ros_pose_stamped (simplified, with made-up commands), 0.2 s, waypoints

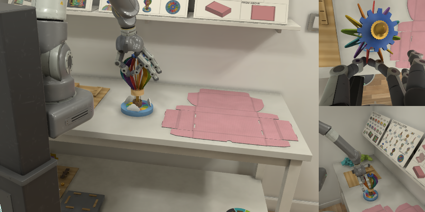R 521 14 206, 20 0 -98, 30 -95 7, 0, tips 0 -23 174, 30 104 172, 0 -4 171, -30 104 172. Base. Camera -609 -752 666, 80 45 -41, 51 -86 5
pose: {position: {x: 0.5207, y: 0.0137, z: 0.2057}, orientation: {x: 0.982, y: 0.157, z: 0.101, w: 0.017}}
gripper: {position: 0.0000}
thumb: {thumb_x: 0.0000, thumb_y: -0.0229, thumb_z: 0.1739}
index: {index_x: 0.0303, index_y: 0.1041, index_z: 0.1718}
middle: {middle_x: 0.0000, middle_y: -0.0040, middle_z: 0.1712}
ring: {ring_x: -0.0303, ring_y: 0.1044, ring_z: 0.1718}
base: {forward: 0.0000, left: 0.0000, turn_left: 0.000}

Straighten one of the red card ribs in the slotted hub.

pose: {position: {x: 0.5197, y: 0.0167, z: 0.2050}, orientation: {x: 0.982, y: 0.157, z: 0.101, w: 0.018}}
thumb: {thumb_x: 0.0000, thumb_y: -0.0046, thumb_z: 0.1666}
index: {index_x: 0.0303, index_y: 0.0972, index_z: 0.1750}
middle: {middle_x: 0.0000, middle_y: -0.0245, middle_z: 0.1591}
ring: {ring_x: -0.0303, ring_y: 0.0975, ring_z: 0.1750}
base: {forward: -0.0001, left: 0.0000, turn_left: 0.000}
